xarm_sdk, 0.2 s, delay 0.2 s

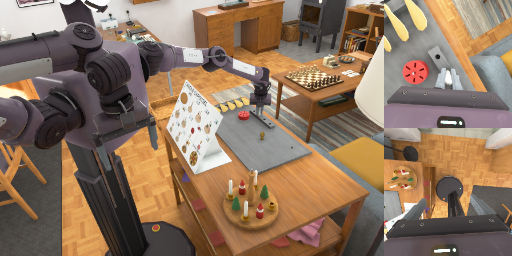R 292 -163 1242, 0 0 -100, -50 -87 0, 110. L 344 770 828, -7 25 -97, 97 26 0, 11. Base. Camera 690 -514 1651, -43 70 -57, 88 47 -9
right.set_servo_cartesian([292.2, -163.2, 1242.1, 179.8, 0.0, -29.9])
right.set_gripper_position(850)
left.set_servo_cartesian([343.6, 770.5, 828.2, -179.8, -14.8, 104.8])
left.set_gripper_position(87)
base.move(0.0, 0.0, 0.0)

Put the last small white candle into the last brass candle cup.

right.set_servo_cartesian([292.1, -163.3, 1242.1, 179.8, 0.0, -29.9])
left.set_servo_cartesian([346.9, 765.0, 858.8, -179.8, -14.9, 104.8])
left.set_gripper_position(2)
base.move(-0.1, 0.0, 0.0)
